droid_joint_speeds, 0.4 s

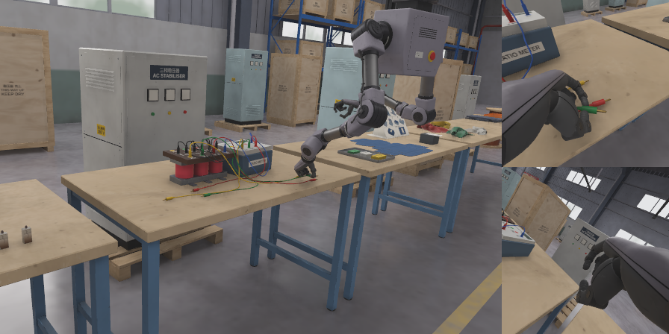R joints -3 13 113 63 -51 -45, 510 -172 284, 42 43 -80, 61 51 60, 10, tips 15 29 108, 22 64 110, 5 43 75, -11 40 66, -27 38 59. L joints -32 15 99 49 -37 -8, 237 253 28, -9 -48 -87, -99 -2 12, 0, tips 13 -35 108, 22 -54 109, 5 -45 63, -12 -42 56, -28 -40 51. Torso joints 710. Base. Camera -1100 1572 552, 79 -56 -26, -57 -82 7

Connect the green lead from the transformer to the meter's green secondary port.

[0.00, 0.00, 0.00, 0.00, 0.00, 0.00, 0.90, 0.000, 0.000, 0.000, 0.000, 0.000, 0.000, 0.000, 0.000, 0.000, 0.000, 0.000, 0.000, 0.000, 0.000, 0.000, -0.17, 0.10, 0.68, -0.73, -0.30, 0.81, 1.00, 0.000, 0.000, 0.000, 0.000, 0.000, 0.000, 0.000, 0.000, 0.000, 0.000, 0.000, 0.000, 0.000, 0.000, 0.000, 0.000, 0.000, 0.000, 0.000]
